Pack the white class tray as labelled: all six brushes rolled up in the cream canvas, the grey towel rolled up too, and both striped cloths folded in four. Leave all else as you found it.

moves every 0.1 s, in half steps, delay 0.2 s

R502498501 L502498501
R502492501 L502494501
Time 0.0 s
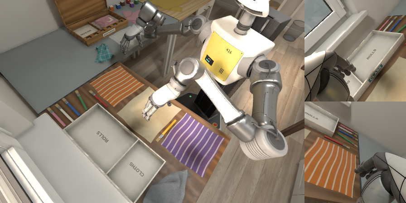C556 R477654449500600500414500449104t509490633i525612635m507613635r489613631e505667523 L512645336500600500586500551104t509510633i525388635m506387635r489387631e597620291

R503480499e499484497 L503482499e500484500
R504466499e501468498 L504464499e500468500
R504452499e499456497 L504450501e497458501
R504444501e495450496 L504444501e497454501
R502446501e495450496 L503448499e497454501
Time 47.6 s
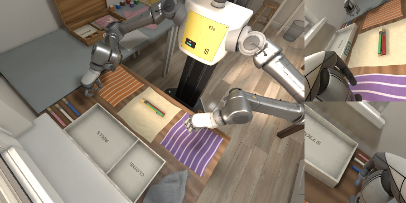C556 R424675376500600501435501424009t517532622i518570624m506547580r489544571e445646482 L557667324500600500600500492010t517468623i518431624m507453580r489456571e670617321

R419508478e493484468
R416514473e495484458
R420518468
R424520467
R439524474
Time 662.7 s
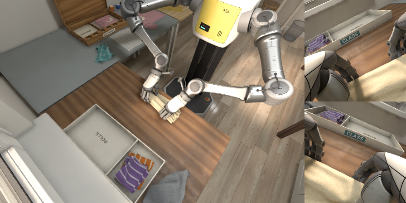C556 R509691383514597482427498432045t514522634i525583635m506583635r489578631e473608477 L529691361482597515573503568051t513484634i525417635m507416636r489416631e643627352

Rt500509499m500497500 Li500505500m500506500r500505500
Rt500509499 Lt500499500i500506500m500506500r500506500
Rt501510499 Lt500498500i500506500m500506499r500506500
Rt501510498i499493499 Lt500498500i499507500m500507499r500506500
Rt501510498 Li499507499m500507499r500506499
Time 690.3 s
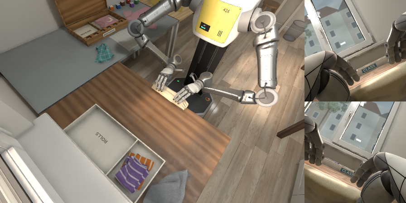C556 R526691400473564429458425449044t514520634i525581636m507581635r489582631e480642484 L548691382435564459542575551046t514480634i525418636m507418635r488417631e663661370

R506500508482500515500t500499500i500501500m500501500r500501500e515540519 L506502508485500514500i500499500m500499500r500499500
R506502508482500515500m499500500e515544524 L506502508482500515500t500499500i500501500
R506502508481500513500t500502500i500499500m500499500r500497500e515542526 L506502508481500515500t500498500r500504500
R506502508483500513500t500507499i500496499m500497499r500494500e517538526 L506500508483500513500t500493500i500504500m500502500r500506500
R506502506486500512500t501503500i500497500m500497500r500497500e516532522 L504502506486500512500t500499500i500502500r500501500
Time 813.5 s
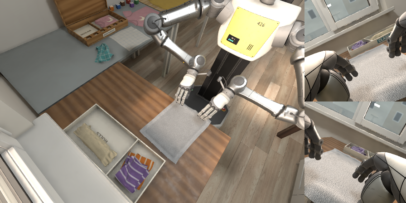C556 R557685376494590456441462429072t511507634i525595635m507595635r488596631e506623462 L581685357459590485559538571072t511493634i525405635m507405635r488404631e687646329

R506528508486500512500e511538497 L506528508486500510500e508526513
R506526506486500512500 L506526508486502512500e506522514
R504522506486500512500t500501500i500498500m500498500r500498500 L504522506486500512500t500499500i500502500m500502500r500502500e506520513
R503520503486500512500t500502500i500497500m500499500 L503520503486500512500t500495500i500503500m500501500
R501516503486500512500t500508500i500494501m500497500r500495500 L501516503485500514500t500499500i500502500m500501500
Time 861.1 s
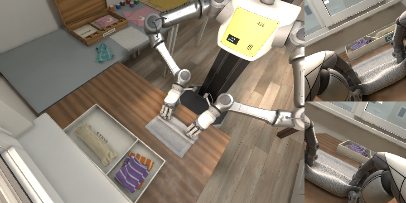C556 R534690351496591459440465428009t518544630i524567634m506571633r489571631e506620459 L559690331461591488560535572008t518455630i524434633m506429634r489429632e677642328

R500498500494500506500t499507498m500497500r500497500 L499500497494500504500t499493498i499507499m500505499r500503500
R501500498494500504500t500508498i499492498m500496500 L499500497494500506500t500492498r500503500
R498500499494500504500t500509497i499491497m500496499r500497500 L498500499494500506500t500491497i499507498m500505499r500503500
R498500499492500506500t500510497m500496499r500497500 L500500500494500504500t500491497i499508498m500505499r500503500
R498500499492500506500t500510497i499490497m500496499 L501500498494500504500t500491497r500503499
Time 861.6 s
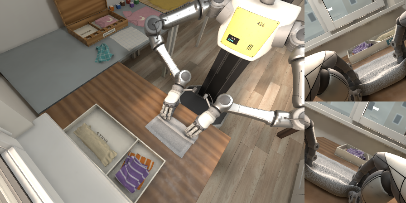C556 R534690351492589454442459430007t518545631i524566634m506569634r489567631e507623460 L558690330457589483558542570005t518454631i524434634m506432634r489433632e678645329

R500500500494500504500t500510496 L501500498494500504500t500490496i499509497r500503499
R500498500497500503500t500510496m500496499r500498500e502500494 Lt500490496i499509497m500505498
R501498498497500503500t500510496i499489497m500495499 L499500497497500503500t500489496r500502500
R501498498t500510496 L499498497497500503500t500490496r500502500
R500498500497500501500t500511496 L500498500497500503500t500489496
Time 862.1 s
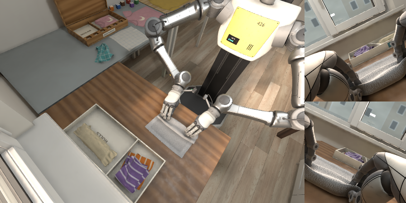C556 R533690350488586450444453432006t518545631i524566635m507567635r489564632e507625460 L558689330454586479557547568004t518454631i524435634m507434634r489436631e679647330

R498496499495500503500t500512496i499489496m500495498r500498500 L500498500497500503500t500489496i499510497
Rt500512496 L498498499497500503500t500489496
R500498500497500503500t500512495i499488496 L500498500497498503500t500489496m499505499r500502500
Rt500512495 Lt500489496e496498499
Rt501513495m499495498 Lt500489496i499510497
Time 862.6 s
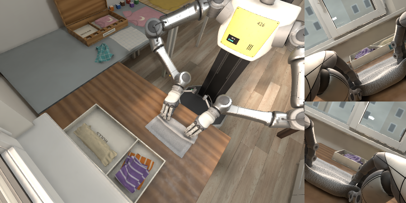C556 R533689349487584448445450433005t518545632i525566635m507567635r489563632e507626460 L557689329452584476555550567003t518454631i524435635m507434634r489437632e679648330

Rt501513495 Lt500488495m500505498r500502499
Rt501513495 Lt500488495i499511496
Rt501513495 Lt500488495m500506498
Rt501513495 Lt500488495
Rt501513495 Lt500488495
R500498500t501513495 Lt501487495r500502500
Rt501513495 L500500500t501487495
Rt501513495 Lt501487495
Rt501513495 Lt501487495
Rt501513495 Lt501487495
R498494499506500496500t501513495 L501494498506500496500t501487495
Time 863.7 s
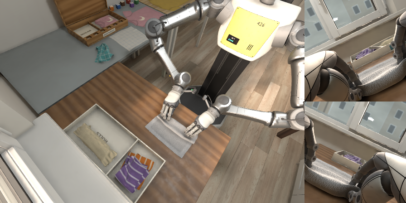C556 R533689349486584447445449434005t518545632i525565635m506567635r489562632e508627460 L557689329452584476555550567002t518454632i524436635m506435635r489439632e679648330

R497484497517500487500t501513495 L497484495517500487500t501487495
R494476494525500481500t501513495r500499499e490440484 L494476494523500480500t501487495
R494474494526500479500t501513495e492430480 L494474494526500477500t501487495
R494476494526500477500t501513495m500495498 L494474492526500477500t501487495m500506498
R494476492526500477500t501514494r500499500 L492476491526500477500t501487495
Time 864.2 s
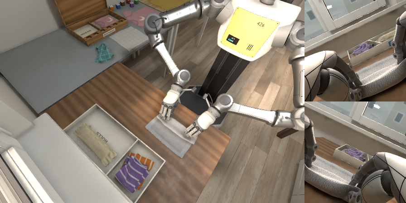C556 R532686348497592461440468427005t518544632i525565635m506566635r489562631e506616458 L556686328463592490560532573002t518454632i524436635m506435635r489440632e675638326

R493478489528500480500t501514494 L492478491526500477500t501486495i499511497r500501500e469436484
R491480489528500478500t501514494 L491482489526500477500t501486494e466436487
R490482486528500478500t501515494 L490484484526500477500t501485494m500506498r500501500
R486484485528500478500t501515495 L488484484526500477500t501485493i498511496r500502500
R484486484528500480500t501515494m500496499 L486484485526500477500t501484493
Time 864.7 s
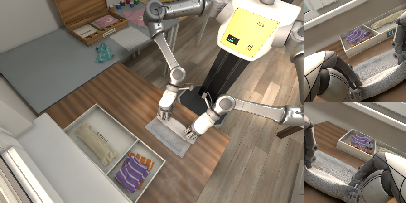C556 R530682346518597486437501423005t517543632i525563635m506565634r489561631e507598450 L554682326483598514564500577002t518455633i525438635m506436635r489440632e667622322

R486488485525500481500t501516494i498489497r500499500e532446445 L486488485526500479500t501484493m500506497
R487492483522502484500t501516494m500495499 L487492483521500481500t501484493
R487496483519502485500t501517494 L487496483518500485500t501484493
R486500485517500487500t502518493i499489496r500499500 L487500483515498486500t501484493
R486500485514500490500t502519492m500495498r500498500 L486500485513498487500t501484493
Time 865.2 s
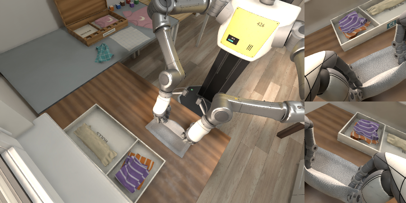C556 R526680342535593507439529426005t517542634i524562635m506564634r489560631e514586439 L551679321501593536561471573001t518455633i524438635m507437635r489442632e656613323

R488502486514500490500t502519492 L486502485512500489500t501484493
R490502486514500490500t502519492e526524458 L488502486512500489500t501484493
R490502486513500492500t502519492 L490502486512500489500t501484493
R490502486513500492500t502519493 L490502486511500491500t501483493m499505498
R491506489511500491500t502519493 L490504486511500491500t501483493
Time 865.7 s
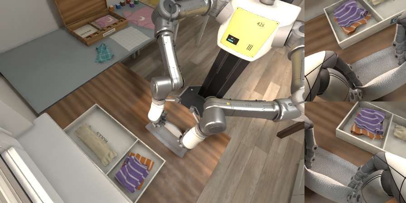C556 R523680337545587519443544431004t517541634i525561635m507563634r489559631e520590430 L547680317511587548557455569001t518455633i524439635m507437634r489442632e645612327

R491508489511500491500t502519492 L491506489509500490500t501483493
R490508491511500491500t502520492i498489496 L490508491509500490500t501483493
R492508491511500491500t502520492 L492510491509500490500t501483493
R496508494509500492500t502520492 L496508494509500492500t501483493
R502504501t502520492 Lt501483493
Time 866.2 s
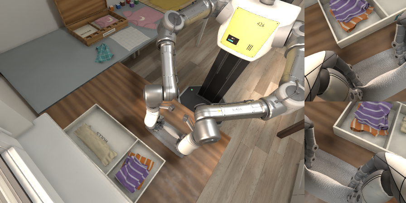C556 R520682334553580528448557436004t517541634i525561635m507563634r489559631e528600420 L545683314518580557552443563001t518456633i524439635m506438634r489442632e632614335

Rt502520492 Lt501483493
Rt502520492 Lt501483493
Rt502520492 Lt501483493
Rt502520492 Lt501483493
Rt502520492 Lt501483493
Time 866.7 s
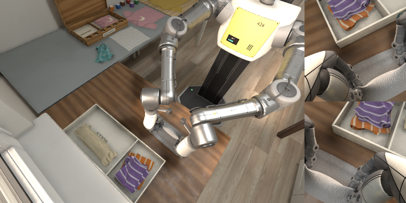C556 R520683334554579529449559437004t517541634i525561635m507563634r489559631e530602418 L544683314520579559551441562001t518456633i524439635m506438634r489442632e629614337

Rt502520492 L504498506t501483493
R504496506t502520492 Lt501483493
Rt502520492 Lt501483493
Rt502520492 Lt501483493
Rt502520492 Lt501483493
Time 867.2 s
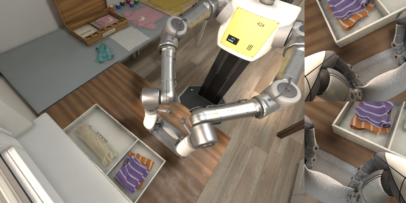C556 R520683334554579529449559437004t517541634i525561635m507563634r489559631e529602418 L544683314520579558551441562001t518456633i524439635m506438634r489442632e629614337

R501498503t502520492 L504498501t501483493
R500500500t502520492 L501500498t501483493
R499504497499500502500t502520492 L499504497497500501500t501483493
R497506497t502520492 L497506497t501483493
R497506497497500501500t502520492 L499504496497500501500t501483493
R498504499497500503500t502520492 L498502499497500503500t501483493
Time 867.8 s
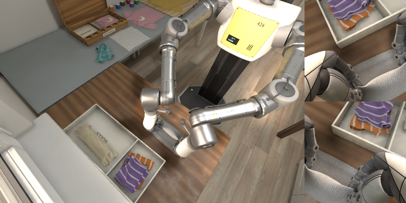C556 R519684333554579529448558437004t517541634i525561635m507563634r489559631e532604416 L544684313519579558552442563001t518456633i524439635m506438634r489442632e627615339

R499504502t502520492 L499504502t501483493
R501502503497500501500t502520492 L502504501t501483493
R501504503497500501500t502520492 L502504501497500501500t501483493
Rt502520492 Lt501483493
Rt502520492 Lt501483493
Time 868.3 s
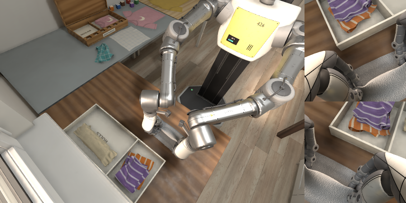C556 R518686331553580528448556436004t517541634i525561635m507563634r489558631e532606416 L542686311518580557552443563001t518456633i524439635m506438634r489442632e625616340

Rt502520492 Lt501483493
Rt502520492 Lt501483493
Rt502520492 Lt501483493
Rt502520492 Lt501483493
Rt502520492 L506496506t501483493
R504496506t502520492 Lt501483493
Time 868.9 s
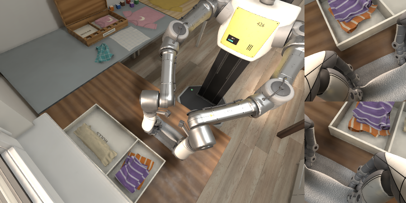C556 R518686331552581527447556436004t517541634i525561635m507563634r489558631e532606416 L542686311518581556553444564001t518456633i524439635m506438634r489442632e626616340

Rt502520492 Lt501483493
Rt502520492 Lt501483493
R503496505t502520492 Lt501483493
Rt502520492 Lt501483493
R503496505497500503500t502520492 L505496504497500503500t501483493
R503494505489500509500t502520492 L505494504489500509500t501483493e533494475
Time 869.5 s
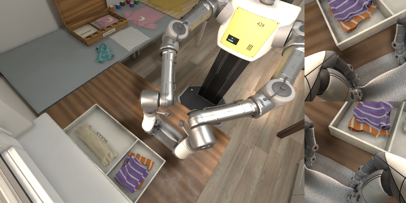C556 R518686331552581527447556436004t517541634i525561635m507563634r489558631e532605416 L542686311518581556553444564001t518456633i524439635m506438634r489442632e627616339

R503492503485500514500t501516494i498491497m500496499 L506494502485500514500t501487495i499508497
R504494506485500514500t501513496i498493498m500497500e476472522 L505492504485500514500t500490497i499506498m500503499
R505494504486500510500t501512496 L503494503488500511500t500492497
R503494503489500507500t500506498i499496499m499499500r500502500 L503496503491500508500t500498499i500503499m500501500r500497500
R499494502492500506500t499497500i500502500m500502500r500506500 L501496503494498506500t499506501i500498500m500498500r500493500
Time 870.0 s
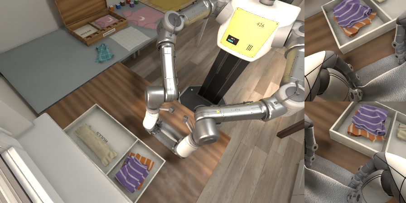C556 R518686331543588518442542430005t517541634i524562635m507563635r489558631e524597424 L542685311510588546558457570002t518455633i524438635m506437635r489442632e638614331

R501496503494500504500t499495500i500503500r500507500 L501496503494500504500t499508501i500497500r500493500
R501494503497500501500t499495500 L502494501497500503500t499508501i500496500m500497500r500495500
R501492503t499494500i501504500m500503500r500504500 L502492501502500501500t499507501i500496501m500497501r500496500
R501492503503500497500t499497500i500502500 L501490503t499504500m500497500
R499490502504500495500t499496500i500504500m500504500r500504500 L499488502503500497500t499504500i500496500m500496500r500496500
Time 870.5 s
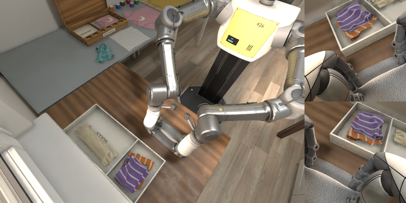C556 R518685331541590514441538428015t516535634i525566635m507566635r489566631e523595426 L542685311507590543559462571015t516465634i525434635m506434635r489434632e641614330

R501488503503500497500t500498500 L502488501504500495500t500502500i500498500
R502488501503500497500t499496500i500504500m500504500r500505500 L501488503505500497500t499504500i500496500m500496500r500495500
R503486503500500500500t500498500r500503500 L503486503500500500500t500502500m500498500r500497500
R504482506493500508500t499496500i500504500m500505500r500505500 L505484504492500506500t499504500i500495500m500496500r500495500
R507478511485502514500t500498500i500502500m500502500r500502500 L510480509484500512500t500502500i500498500m500498500r500499500
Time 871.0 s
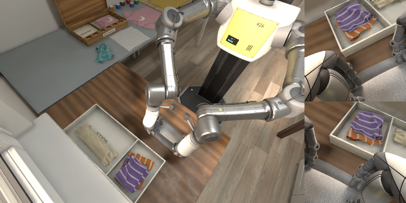C556 R517682331543589516442541429025t515530634i525571635m507571635r489572631e523595425 L542682311509589545558459570025t515470634i525429636m506429635r489428632e639613330

R512478514477502520500t499495500i500505500m500504500r500504500e483446528 L514478515477500518500t499505500i500496500m500495500r500496500e552490475
R515480519474500523500t500498500i500502500m500502500r500502500 L517480518474500523500t500502500i500499500m500498500r500499500e557496474
R516484522474498521500t499495500i500505500m500505500r500505500 L517486520476500524500t499505500i500496500m500496500r500495500e555508480
R519494521478500516500t500498500i500502500m500502500r500502500 L515494519479500520500t500502500i500498500m500499500r500498500
R515500518479500512500t499495500i500504500m500504500r500504500 L512496516482500517500t499504500i500495500m500496500r500495500
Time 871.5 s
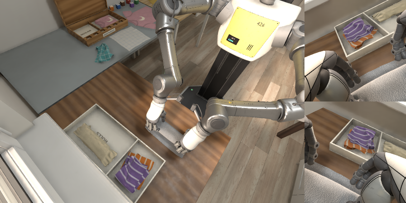C556 R519677334526596498437515424035t514525634i525576635m507577635r489577631e518582434 L545678313493596526563484576035t514475634i525424636m506424635r489423632e654611324

R513502517481500513500t500498500i500502500m500502500r500501500 L512502516483500513500t500501500i500498500m500498500r500499500
R513500517483500513500t499496500i500504500m500504500r500503500 L513502517486500512500t499504500i500496500m500496500r500496500
R513500517486500512500t500498500i500502500m500502500 L515502518486500512500t500502500i500499500m500498500r500499500
R511502518486500510500t499497500i500503500m500503500r500503500 L517502518486500512500t499504500i500497500m500496500r500497500
R513504517486500510500e488534519 L515502518488502511500t500502500m500498500
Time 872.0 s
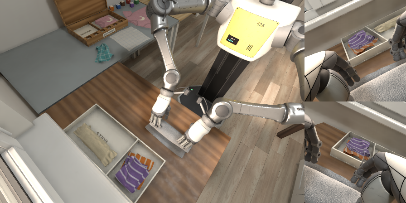C556 R523677337514597482437495423045t514520634i525582635m507582635r489582631e510590444 L547677317480597510563505577044t514479634i525419636m506419635r489418632e663617322

R513504517487502508500t500497500i500502500m500502500r500503500 L515504518489502509500t500503500i500497500m500497500r500497500
R510502514489502507500r500502500 L512502514491500508500
Lm500499500
R501498503
hold
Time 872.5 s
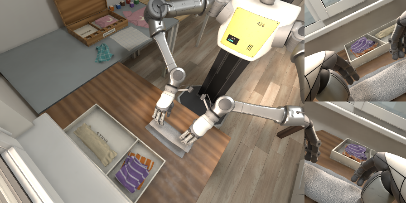C556 R525678340506596472437482424051t513517634i525584635m507584635r489585631e508596449 L550678320472596501563517576051t513482634i525416636m506415635r488415632e667623322

hold
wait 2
R500498500 L500498500
L498498499
hold
R502498501
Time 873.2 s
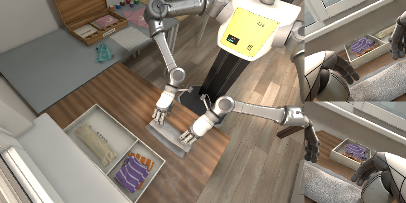C556 R525678340507596472437483424051t513517634i525584635m507584635r489585631e508596449 L550678320473596501563517576051t513483634i525416636m506415635r488415632e667623322

hold
R502500501t500499500i500502500m500501500r500501500 L502500501499500502500t500501500i500499500m500499500r500499500
R501508503494500504500 L503508503494500504500i500498500
R503518505489500509500r500501500 L505518504489500509500t500501500i500499500e504528506
R504522506486500512500t500498500i500502500m499502500r500502500 L504522506486500512500t500502500i500498500m500498500r500498500
R504522506486500512500i500501500 L504522506486500512500i500499500m500499500
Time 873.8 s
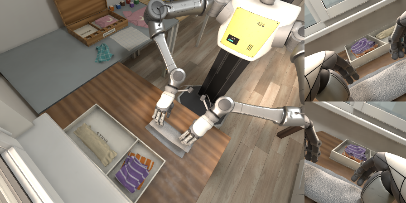C556 R525680340504595469438478425053t513516634i525586635m507585635r488586631e507601450 L550680320469595497562522575053t513483634i525415636m506415635r488414632e668626323

R504522506486500510500t500497500i500502500m500503500r500503500 L504522506488500511500t500503500i500497500m500498500r500497500
R504522506489500509500t500499500i500500499m500501500r500501500 L504522506488500511500t500501500i500499500m500499500r500499500
R503518503497500503500i500499500e504518495 L503518503496500505500m500500499
R500512500503500497500t500502500m500498500r500498500 L502512501506500496500t500498500i500502500m500502500r500502500
R499508497509500492500t500504500i500498501m500499500r500495500 L498508499509500492500t500496500m500501500r500505500
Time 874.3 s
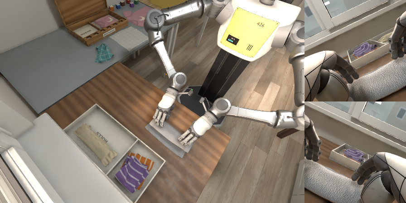C556 R526686341496591460440466428057t513514634i525587635m506588635r488588631e507611452 L550686321461591488560535572057t513486634i525412636m506413635r488412632e671635325

R498508499509500490500t501509500i500496500m500498500r500494500 L498508499509500492500t501491499i500504499m500502500r500506500
R498510499509500492500t500502500i500498500m500497500r500498500 L500510500509500492500t500498500i500502500m500502500r500502500e485484500
R500510500509500492500t500504500i500497500r500497500 L501510498509500492500t500497500i500503500r500503500
R501506498505500497500t500499500m500499500r500499500 L499506497t500501500i500501500r500501500
R499504497499500502500t500502500i500496500m500497500r500497500 L499502497500500500500t500498500i500504500m500503500r500503500
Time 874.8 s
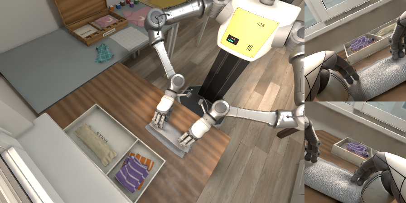C556 R525689340503594467438476426047t514520634i525583636m506584635r489583631e508608449 L550689320468595496562524575048t514480634i525416635m506416635r488417632e668632325

R497500497497500503500t500503500i500498500m500499500r500495500 L499500497497500503500t500498500i500504500m500504500
R498500499497500503500t501511498i500494499m500497499r500495500 L499502497497500503500t501496500i500505500m500504500r500503500
R499500497497500503500t501518496i499490498m500495499r500496500 L499502497497500503500i500504500m500504500r500503500
R499500497495500503500t501517496i499490498m500494499r500496500 L499500497495500503500t500497500i500502500m500500501r500504500
R499500497495500503500t500512497i499492498m500494499r500496500 L499500497494500504500t501490498i499506499m500502500r500504500
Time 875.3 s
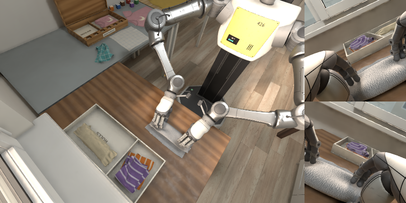C556 R524690339501594465439473426030t515531633i525575635m506579634r489578631e508610449 L549690319466594494562527574039t514476634i525422635m506421635r489422631e668633325

R498500499495500503500t499507498i500494499m500495499r500495500 L499500497496500505500t501483496i499509498m500504499r500504500
R498500499494500504500t499505500m500496500 L499502497496500505500t501483496i499510498m500506499r500503500
R498500499494500506500t499504500i500496500m500496500r500496500 L499500497494500506500t500488497i500507498m500505499r500503500
R499500497494500506500t499505499i500496499m500496500r500496500 L499500497492500506500t499493498i500506499m500505499r500503500
R499500497492500506500t499506498i500494499m500496500r500495500 L498502499492500506500t499494499i500506499m500504499r500503500
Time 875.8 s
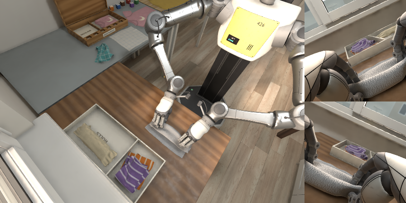C556 R524690338497592461440467427011t517542631i524567634m506572634r489572631e508614450 L548689318462592489560533573015t517460631i524431634m507426634r489428631e669636326

R499500497492500506500t499506498m500496500 L498502499494500506500t499495499m500504500r500503500
R499500497492500506500t499506499i499494499r500497500 L499502497494500506500t499494499i499506499m500504500r500503500
R499500497492500506500t500507498i499493498m500497499r500497500e503512497 L499500497492500506500t499493498r500503500
R498500499492500506500t500508498m500496499r500497500 L499500497492500506500t500493498i499507498m500504499
R498500499494500504500t500508498i499492498 L499500497494500506500t500492498i500508498m500505499r500502500
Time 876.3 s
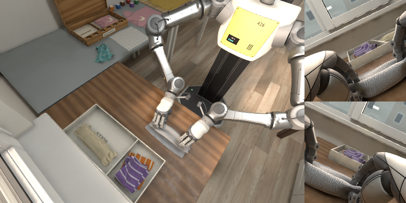C556 R523690337492589454442458430008t518543631i524566634m506569634r489567632e509617451 L547689317458589483558541570011t517458631i524433634m507430634r489432631e670640328

R498500499496500505500t500508497 L501500498496500505500t500492498r500502500
R498498499496500505500t500508497i499491498m500496499r500498499 L500500500497500503500t500492498r500502500
R499498497495500503500t500509497r500497499 L500500500495500503500t500491497i499508498m500504499r500502500e497502503
R499498497495500503500t500509497 L501500498494500504500t500491497i499509498m500505499r500502500e497504503
R500498500495500503500t500510497i499491497m500496499 L501500498t500491497r500502500
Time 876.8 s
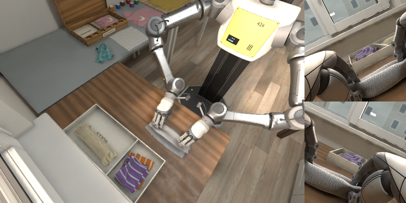C556 R522689337488586450444453432007t518543631i524566635m507568635r489565631e509620451 L547689317454586479557546568009t517457632i525434635m507431635r489435631e670642328

R500498500497500503500t500510497r500498500 L501500498497500503500t500491497i499509497r500502500
R500498500497500503500t500510497 L501500498495500503500t500490497i499510497m499505498r500502500
Rt500510497i499490497m499495499r500498500 L501502498497500503500t500490497
Rt500510497 Lt500490497m500505498
R500498500t500510496m500495498r500498500 L502500501t500489496
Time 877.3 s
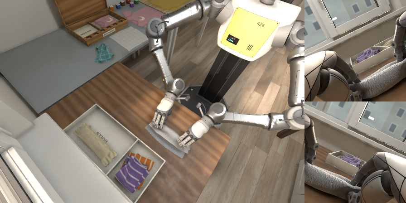C556 R522689336486584448445450433007t518543632i524566635m507567635r489564632e509621452 L546689316452584476555551566008t517457632i525434635m506432635r489437632e670644329

Rt500511496i499489497m500495498r500497500 Lt500489496r500502500
Rt500511496 Lt500489496
Rt500511496m500495498r500498499 Lt500489496
Rt501512496r500498499 Lt500489496
R500500500t501512496i499489496 Lt500489496
Rt501512496m500494498 Lt500489496
Rt501512496 Lt500489496
Rt501512496 Lt500489496
Rt501512496 Lt500489496
Rt501512496 Lt500489496
R500494500503500497500t501512496r500497499 L501496498504500495500t500489496
R497486497512500489500t501512496 L499488496512500489500t500489496
R497480495518500485500t501513496 L497480495518500485500t500489496
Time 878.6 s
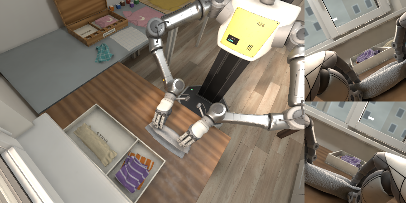C556 R522689336487584448445450433006t517543632i524565636m507566635r489562632e509621451 L546689316452584477555550566008t517457632i525434635m507433635r489438632e670643329

R497476495519500485500t501513495i499488496 L496476494520500483500t500489496
R497474495517500487500t501513495 L495474496518500485500t500489496m500505498
R496472494517500487500t501513495e503442478 L495472496515500486500t500489496
R494472494517500487500t501514495 L496470494515500486500t500488496e475444488
R494470494514500488500t501514495 L494468492514500488500t501488496i499510497e476444490
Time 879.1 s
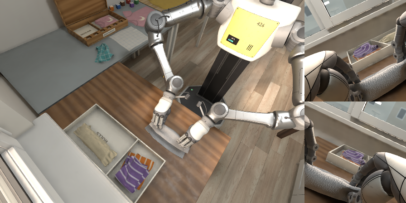C556 R521685335499592462439469427007t517542633i524565636m507565635r489561631e508607448 L545684315464593491561531573008t517458632i525435635m507433635r489438632e666631324

R494466492514500490500t501514495m499495498 L494466492512500489500t501488496
R492466491513500492500t501515495 L494468492512500489500t501487496m499505499
R493464489511500491500t501515494m500495498 L491464489512500489500t501487496r500501500
R490464491511500493500t501515494r500498500 L491464489511500491500t501486495i498510497
R492470491508500494500t501515494 L494470494506500494500t501486495m500506498r500502500
